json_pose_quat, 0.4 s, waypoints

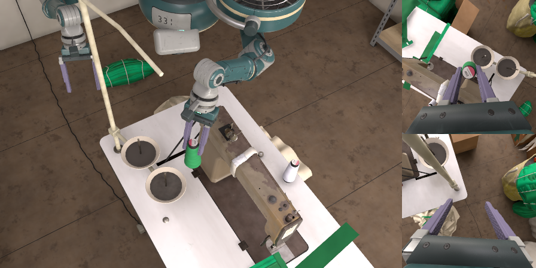R 327 -237 270, 35 14 -93, 38 -92 0, 80. L 501 169 345, 33 -6 -94, -18 -98 0, 33. Camera 1067 298 1268, -55 -11 -83, -24 97 4
{"right": {"position": [0.327, -0.237, 0.270], "rotation": [0.037, -0.963, -0.192, -0.187], "gripper": 0.080}, "left": {"position": [0.501, 0.169, 0.345], "rotation": [0.016, 0.981, -0.089, 0.172], "gripper": 0.033}}

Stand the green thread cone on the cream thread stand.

{"left": {"position": [0.530, 0.093, 0.311], "rotation": [0.019, 0.979, -0.101, 0.177], "gripper": 0.020}}
